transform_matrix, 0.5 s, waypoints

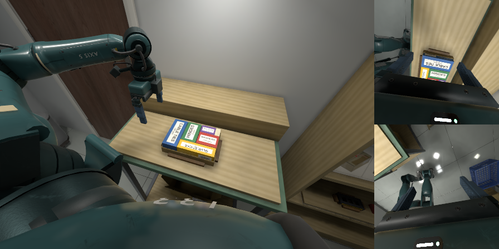R 292 -297 271, 0 0 -100, 0 -100 0, 110. L 356 366 187, 0 0 -100, 96 26 0, 110. Base. Head 34 46. Camera 96 45 512, 58 39 -71, 56 -83 0
right matrix: 1.000 -0.002 0.001 0.292 -0.002 -1.000 0.001 -0.297 0.001 -0.001 -1.000 0.271; gripper: 0.110
left matrix: -0.264 0.965 0.002 0.356 0.965 0.264 -0.002 0.366 -0.002 0.002 -1.000 0.187; gripper: 0.110
base: 0.000 0.000 0.000
head: 0.589 0.796

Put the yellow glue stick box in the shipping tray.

right matrix: 1.000 -0.002 0.000 0.292 -0.002 -1.000 0.000 -0.297 0.000 0.000 -1.000 0.271
left matrix: -0.264 0.965 0.001 0.356 0.965 0.264 0.006 0.381 0.005 0.003 -1.000 0.190
head: 0.586 0.796
